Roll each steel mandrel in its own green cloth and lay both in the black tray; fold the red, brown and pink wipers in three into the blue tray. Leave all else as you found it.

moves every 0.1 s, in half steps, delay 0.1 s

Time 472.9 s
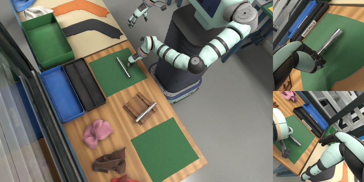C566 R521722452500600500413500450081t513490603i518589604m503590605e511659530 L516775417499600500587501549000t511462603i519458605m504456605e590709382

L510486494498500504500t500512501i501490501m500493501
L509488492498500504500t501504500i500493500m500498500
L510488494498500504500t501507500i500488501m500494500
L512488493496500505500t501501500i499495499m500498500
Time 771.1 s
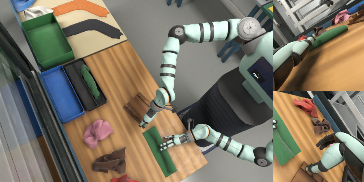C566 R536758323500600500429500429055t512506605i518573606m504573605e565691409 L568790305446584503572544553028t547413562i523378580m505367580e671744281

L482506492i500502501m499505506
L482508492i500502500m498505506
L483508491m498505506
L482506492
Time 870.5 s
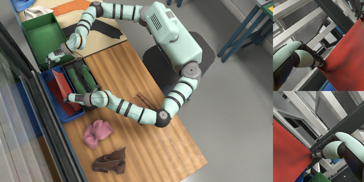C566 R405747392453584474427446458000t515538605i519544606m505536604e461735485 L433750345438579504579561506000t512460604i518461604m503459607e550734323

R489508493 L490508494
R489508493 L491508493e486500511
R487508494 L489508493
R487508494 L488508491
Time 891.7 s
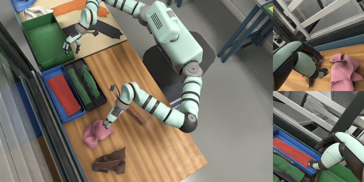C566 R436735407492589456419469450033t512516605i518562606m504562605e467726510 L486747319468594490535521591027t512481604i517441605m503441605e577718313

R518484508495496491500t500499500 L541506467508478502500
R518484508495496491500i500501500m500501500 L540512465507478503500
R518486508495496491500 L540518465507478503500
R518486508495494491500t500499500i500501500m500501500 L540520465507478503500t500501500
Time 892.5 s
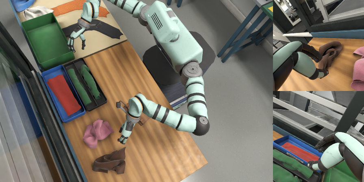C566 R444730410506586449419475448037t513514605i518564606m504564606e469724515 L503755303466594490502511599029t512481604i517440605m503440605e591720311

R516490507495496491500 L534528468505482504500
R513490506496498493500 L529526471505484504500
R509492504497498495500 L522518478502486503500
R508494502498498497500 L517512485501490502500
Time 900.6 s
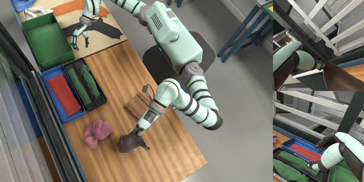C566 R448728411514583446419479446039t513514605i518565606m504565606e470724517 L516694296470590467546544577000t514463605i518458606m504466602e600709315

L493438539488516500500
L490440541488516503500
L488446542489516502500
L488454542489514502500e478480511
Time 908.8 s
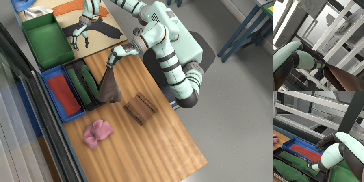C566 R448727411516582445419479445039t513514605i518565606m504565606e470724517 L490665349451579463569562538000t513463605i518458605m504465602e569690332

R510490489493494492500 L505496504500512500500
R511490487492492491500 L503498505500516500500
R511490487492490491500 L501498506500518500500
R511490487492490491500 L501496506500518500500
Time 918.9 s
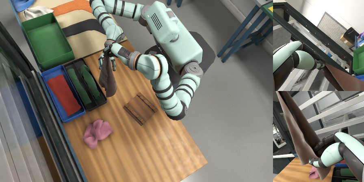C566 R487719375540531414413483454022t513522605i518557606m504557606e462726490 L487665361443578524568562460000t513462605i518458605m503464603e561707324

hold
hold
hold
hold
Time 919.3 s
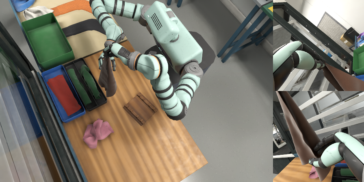C566 R487719375540531414413483454022t513522605i518557606m504557606e462726490 L487665361443579524568562460000t513462605i518458605m503464603e561707324

Rt500501500i500499500m500499500
R504498500
Rt500506499i500496499m500498499
R505498497t499503500i500497500m500497500
R507498496t500506498i500496499m500498499
R507498496t500501500i500499500m500498500
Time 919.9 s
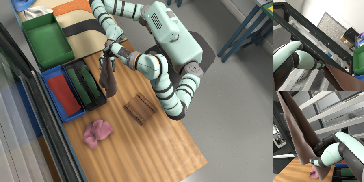C566 R487719374540531414413483454016t513526604i518554605m504555605e462726489 L487665361443579524568562460000t513462605i518458605m503464603e561707324

R508498498t500503499i500498499
R506498499t500507498i500495499m500498499
R504498500t500501500i500499500m500499500
R503498498t500506498i500497499m500498499
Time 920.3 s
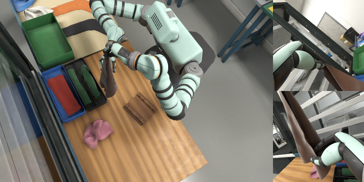C566 R488720373540531414413483454009t513530603i518551604m504553605e462727487 L487665361443579524568562460000t513462605i518458605m503464603e561707324

Rt500497501i500502501m500501501
Rt500502500i500498500m500499500
Rt501505499i500496499m500498500
Rt501505499
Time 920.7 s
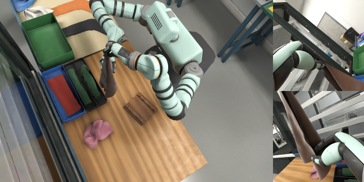C566 R488720373540531414413483454007t513531603i518550605m504552605e462727487 L487666361443579524568562460000t513462605i518458605m503464603e561707324

Rt500502500i500499500
Rt500498501
Ri500501501
Rt500497501
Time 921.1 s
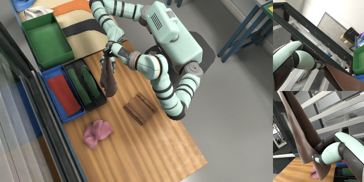C566 R488720373540531414413483454002t513534603i518547604m504550605e462727487 L487665361443579524568562460000t513462605i518458605m503464603e561707324

hold
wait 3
Rt500499500
R507496500i500501500
R511494498e500496493
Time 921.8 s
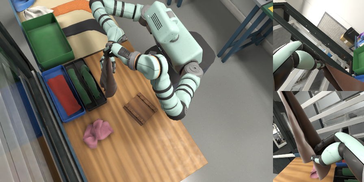C566 R488720373540531414413483454005t513531604i518548605m504550604e462727487 L487666361443579524568562460000t513462605i518458605m503464603e561707324

Re501494495
Le500498500
Rt500499500
hold
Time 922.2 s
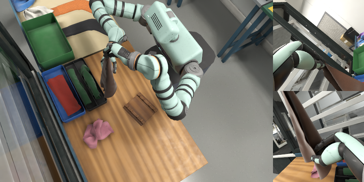C566 R489719372540531414413483454006t513531604i518549605m504550604e462726486 L487665361443579524568562460000t513462605i518458605m503464603e562707324

hold
Rt500501500i500499500
Rt500508498i499495499m500498500
Rt501515495i499490497m500495499
Rt502518492i499488495m500494498
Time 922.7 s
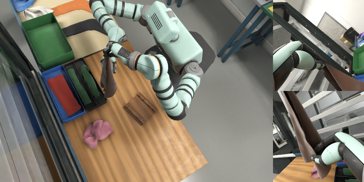C566 R489719372540531414413483454001t513534603i517546605m504549605e462725486 L487666361443579524568562460000t513462605i518458605m503464603e562706324

Rt502516493m500494498
Ri500489495
hold
Rt502515493i499488495
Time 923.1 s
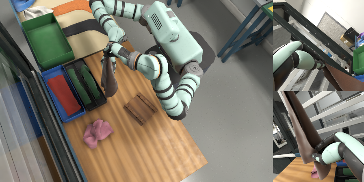C566 R489719372540531414413483454000t513537602i518546604m504546604e462725486 L487665361443579524568562460000t513462605i518458605m503464603e562706324

Rm500496498
hold
hold
Rt503514494
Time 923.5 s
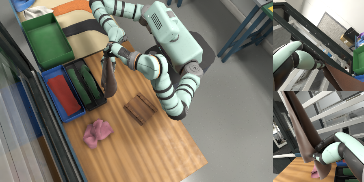C566 R489719372540531414413483454000t512538602i518545605m503545604e462725486 L487665361443579524568562460000t513462605i518458605m503464603e562706324

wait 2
R499496505501502502500m501496498 L501498502
R494494510505502504500t503514493i499487494 L501500502500496500500
R490494515506504506500 L500502500500494500500
R486492520507504508500 L497504499500492500500
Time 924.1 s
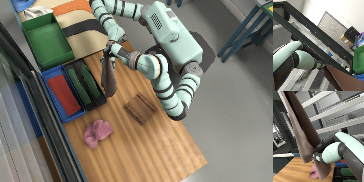C566 R488719373538533414413483455000t512539602i517546605m504545604e463724487 L487666361442579523569562462000t513462605i518458605m503464603e562707324

R480492521511504510500 L495506499499490498500
R477490523512506512500 L495506499501490497500
R475490524513506513500 L493506497502490499500
R476488521513506513500 L492506495500488500500
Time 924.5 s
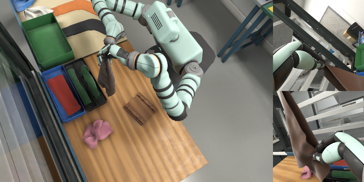C566 R483718378532543415412479457000t512539602i517546605m504545604e464720492 L485668360442579519572561467000t513462605i518458605m503464603e563707323

R473486521512506512500 L491506496500488500500
R473486521512506512500 L491504496500490500500
R473486521512506512500 L490502494502490499500
R470484520513506513500 L488502495502488499500
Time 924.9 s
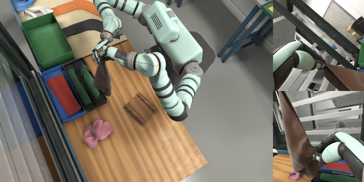C566 R477716383524553418413475458000t512539602i517546605m504545604e466716497 L482670358441579514575561474000t513462605i518458605m503465603e563707323

R469482518513506513500 L485502495500488500500
R468482517512508512500 L485500495500488500500
R467480515512508512500 L483502494500488500500
R466480513512506512500 L482502492500488500500
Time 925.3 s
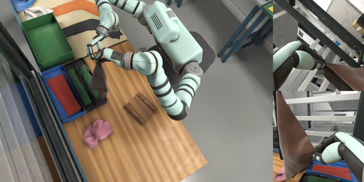C566 R469713386514562423413471460000t512539602i517546605m504545604e468712500 L479671357440580510577560481000t513462605i518458606m503465603e563706323

R466482513513506513500 L482504492500488500500
R466484513511506514500 L483506494502488499500
R466482513510506513500 L480508493502490499500
R465484511512506512500 L480510493500490500500
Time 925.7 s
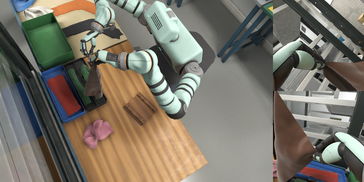C566 R461710389505569428414466461000t512539602i517546605m504545604e469710501 L474672355440580505579560488000t513462605i518458606m503465603e561706325

R464486510513506513500 L480512493500488500500
R466484509513506513500 L478512494500488500500
R466484509512506512500e503490493 L475514494500488500500
R463484508512508512500 L475514494500488500500
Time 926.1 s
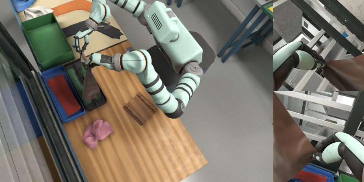C566 R452708392496576435416462461000t513539602i517546605m504545604e470708500 L468676353440580500580560495000t513462605i518458606m503465603e559706326

R462482506510508513500 L475514494500488500500
R464482505510506513500 L475512494502488499500
R464482505513506513500 L475514494502488499500
R463482504513506513500 L474514495500490500500
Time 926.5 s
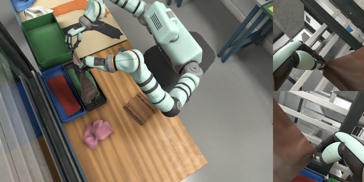C566 R443705393486580442418458462000t513539602i517546605m504545604e470706498 L462680351441581496581559503000t513462605i518457606m503465603e555707327

R464482503510506513500 L472514496500490500500
R463482501510506513500 L472514496500488500500
R462482502512508512500 L472514496500488500500
R462484502512508512500 L471516494500488500500
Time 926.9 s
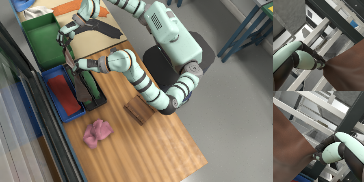C566 R434702394476584451420454461000t513539602i517546605m504545603e470705494 L455683350442581491581558510000t513462605i518457606m503465603e552708330

R463484501511506514500 L471516494500488500500
R462486499511506514500 L471518494500488500500
R462486499510506513500 L470520497500490500500
R461486497510506513500 L469520495502490499500
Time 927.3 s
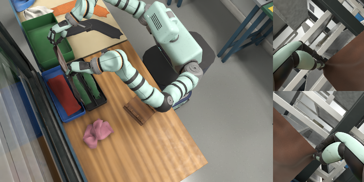C566 R424699394466585460423450461000t513539602i517546605m504545603e470704489 L448688348444581487580558517000t513462605i518457606m503465603e547709333

R461488497512506512500 L467520496502488499500
R461488497512506512500 L467520496501488502500
R466488497510506513500 L472520496501490502500
R473490497507504512500 L477518497500492500500
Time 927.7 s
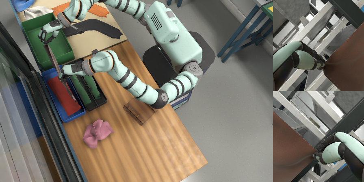C566 R415697394458585469425448459000t513539602i517546605m504545603e470704483 L440693347445582483578557524000t513462605i518457606m503465603e542710337

R480492498505504509500 L483512499500494500500
R487494498503504505500 L490506499498496501500e487498513
R496494500502502503500 L496502500
L503498501500498500500
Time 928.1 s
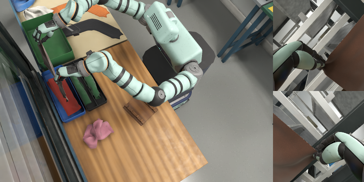C566 R410697393453584473427445459000t513539602i517546605m504545603e470704479 L436696346446582481578557527000t513462605i518457606m503465603e540711340

hold
hold
R503498501
hold
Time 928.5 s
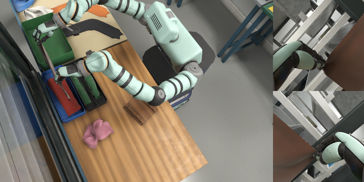C566 R410696393452584473427445459000t513539602i517546605m504545603e470704479 L436696346446582481577557527000t513462605i518457606m503465603e540710340

hold
hold
hold
hold
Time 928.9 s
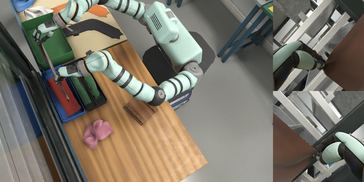C566 R410696393452584473427445459000t513539602i517546605m504545603e470704479 L436696346446582481577557527000t513462605i518457606m503465603e540710340

hold
hold
hold
hold
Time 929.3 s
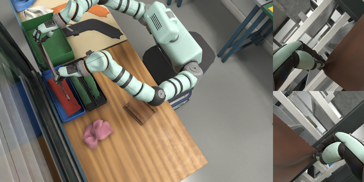C566 R410696393452584473427445459000t513539602i517546605m504545603e470704479 L436696346446582481577557527000t513462605i518457606m503465603e540710340

hold
hold
hold
hold
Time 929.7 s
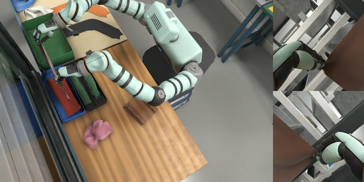C566 R410696393452584473427445459000t513539602i517546605m504545603e470704479 L436696346446582481577557527000t513462605i518457606m503465603e540710340

hold
hold
hold
hold
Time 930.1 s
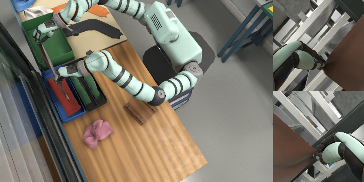C566 R410696393452584473427445459000t513539602i517546605m504545603e470704479 L436696346446582481577557527000t513462605i518457606m503465603e540710340

hold
hold
hold
hold
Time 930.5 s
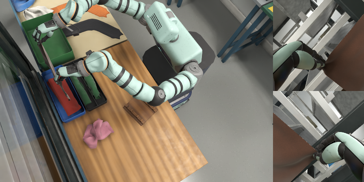C566 R410696393452584473427445459000t513539602i517546605m504545603e470704479 L436696346446582481577557527000t513462605i518457606m503465603e540710340

hold
hold
hold
hold
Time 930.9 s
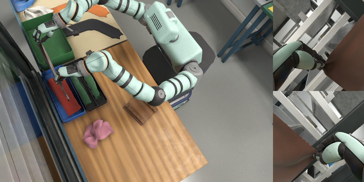C566 R410696393452584473427445459000t513539602i517546605m504545603e470704479 L436696346446582481577557527000t513462605i518457606m503465603e540710340

hold
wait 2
R502498499 L502498499
R498500497 L501498497
R495504496 L499500498
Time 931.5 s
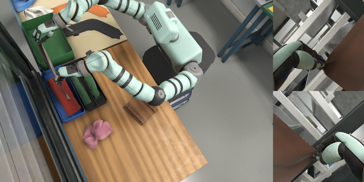C566 R410696393452584473427445459000t513539602i517546605m504545603e470704479 L436696346446582481577557527000t513462605i518457606m503465603e540710340

R494506494 L498502497
R493508492e499506487 L497504495
R492510491e501502486 L497504495
R492510491e499510487 L497504495
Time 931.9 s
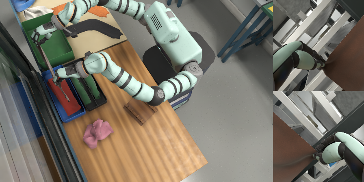C566 R407698392452584473427445459000t513539602i517546605m504545603e470704478 L435697345446582481578557527000t513462605i518457606m503465603e539711341

R493512492e495514484 L497506495
R491512493e496514486 L494508494
R491510493e498510485 L494508494
R491512493 L495508496
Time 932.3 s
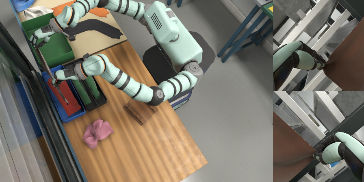C566 R405702390452584473427445459000t513539602i517546605m504545603e469706476 L433699344446582481578557527000t513462605i518457606m503465603e538712341

R491512493 L495508496
R492512495 L492510495
R493514497 L492514495
R492514495 L492514495
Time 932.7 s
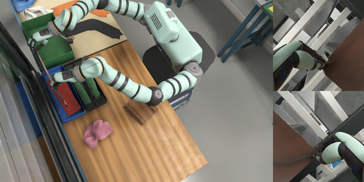C566 R402705388452584473427445459000t513539602i517546605m504545603e469707474 L431702343446582481578557527000t513462605i518457606m503465603e537713341

R492512495 L492514495
R494514494 L494514494
R494514494 L495514496t502478490
R495514496 L495516496
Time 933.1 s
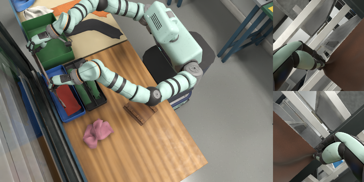C566 R400709387452584473427445459000t513539602i517546605m504545603e468709473 L429706341446582481578557527000t513462605i518457606m503465603e536715342

R496514498 L495516496
R496512498 L496512498
R496510498 L498510497
R499508498 L499508498
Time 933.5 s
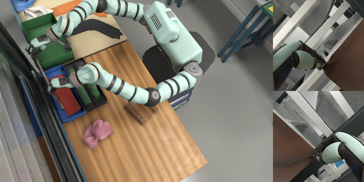C566 R398712386452584473427445459000t513539602i517546605m504545603e468711472 L427710340446582481578557527000t513461605i518457606m503465603e535717342

R500504500 L500504500
R502500499
hold
hold
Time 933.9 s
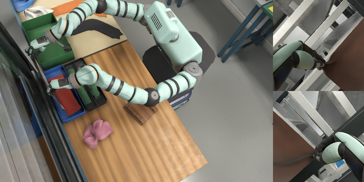C566 R397714385452584473427445459000t513539602i517546605m504545603e467712471 L426711340446582481578557527000t513461605i518457606m503465603e535718342

R504496502
hold
hold
hold
hold
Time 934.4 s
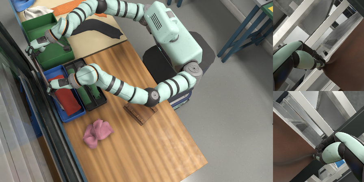C566 R397714385452584473427445459000t513539602i517546605m504545603e467712471 L426711340446582481577557527000t513461605i518457606m503465603e535718342

hold
hold
hold
R505500501 L505500501
R505504501 L505504501
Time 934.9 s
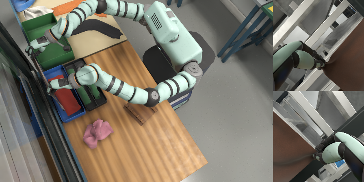C566 R397714385452584473427445459000t513539602i517546605m504545603e467712471 L426711340446582481577557527000t513461605i518457606m503465603e535718342

R504508502 L505506501
R505510504 L507508503
R507512503 L509512504
R508514505 L509514504
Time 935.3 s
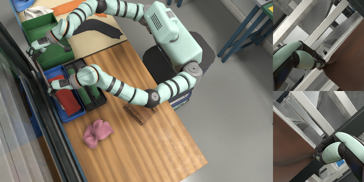C566 R398716386452584473427445459000t513539602i517546605m504545603e467713473 L426713340446582481577557527000t513461605i518457606m503465603e536719341

R509516504 L508516502
R509516504 L509516504
R509512504 L510512506
R511508507 L513508506
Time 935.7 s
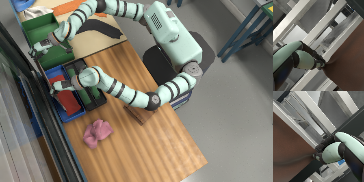C566 R399720386452584473427445459000t513539602i517546605m504545603e466714475 L428717341446582481577557527000t513461605i518457606m503465603e537722338

R516504511 L517504509
R521502511 L521502511
R521502511e500498512 L521502511
R520504509 L520504509
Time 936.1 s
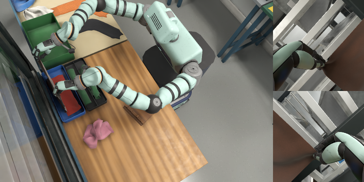C566 R401722388452583473427445459000t513539602i517546605m504545603e465715478 L430719342446582480577557527000t513461605i518457606m503465603e539723335

R518504508 L518506508
R516508507 L517508509
R516510507 L514508508
R514510508 L514510508
